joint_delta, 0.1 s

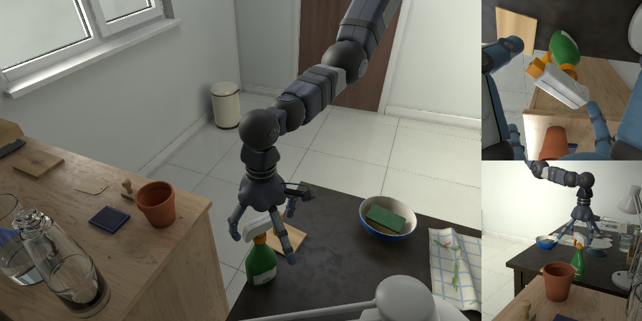R joints -16 38 53 1 -91 19, 484 135 210, 0 0 -100, 100 -8 0, 117, tips 0 -67 146, 114 0 129, 0 66 147, -114 0 129. Torso joints 559. Base. Camera 709 518 745, -34 -71 -62, -87 49 -8

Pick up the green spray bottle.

R504502450474550522500t500500500i500500500m500500500r500500500 B500500500
